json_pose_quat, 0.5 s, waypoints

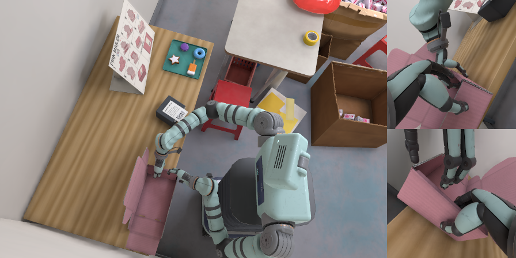R 523 -88 837, 1 4 -100, 30 95 4, 19, tips 13 24 104, 18 54 105, 3 56 104. L 444 -55 881, 45 -3 -89, -76 52 -40, 56, tips 13 -5 104, 18 -73 106, 3 -73 106. Base. Camera 473 256 2380, -7 -35 -93, -100 -2 8
{"right": {"position": [0.523, -0.088, 0.837], "rotation": [0.003, 0.154, 0.988, 0.021], "gripper": 0.019, "thumb": [0.013, 0.024, 0.104], "index": [0.018, 0.054, 0.105], "middle": [0.003, 0.056, 0.104]}, "left": {"position": [0.444, -0.055, 0.881], "rotation": [0.194, -0.475, 0.849, -0.124], "gripper": 0.056, "thumb": [0.013, -0.005, 0.104], "index": [0.018, -0.073, 0.106], "middle": [0.003, -0.073, 0.106]}, "base": [0.000, 0.000, 0.000]}

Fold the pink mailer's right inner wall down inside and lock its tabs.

{"right": {"position": [0.522, -0.090, 0.837], "rotation": [0.007, 0.153, 0.987, 0.043], "gripper": 0.003, "thumb": [0.016, 0.047, 0.095], "index": [0.017, 0.035, 0.098], "middle": [0.004, 0.049, 0.103]}, "left": {"thumb": [0.012, -0.005, 0.104]}}
